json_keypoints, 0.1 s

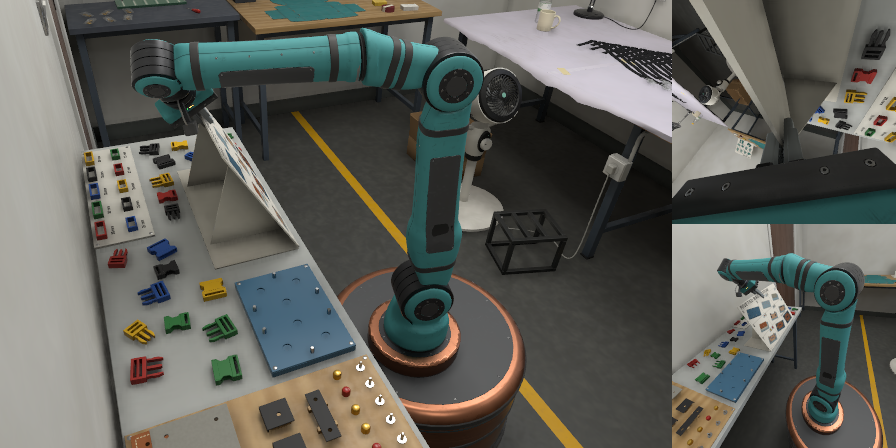R 377 -430 1090, -60 -28 -75, 79 -36 -50, 3. Base. Camera 1007 482 1632, -61 -51 -60, -66 75 4
{"arm": {"points": [449.0, -397.1, 1179.8, 367.8, -426.1, 1095.6, 385.8, -434.4, 1084.2]}, "base": [0.0, 0.0, 0.000]}

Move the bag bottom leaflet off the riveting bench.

{"arm": {"points": [448.2, -397.5, 1191.5, 368.1, -426.8, 1106.5, 383.9, -434.0, 1096.5]}, "base": [0.0, -0.1, 0.000]}
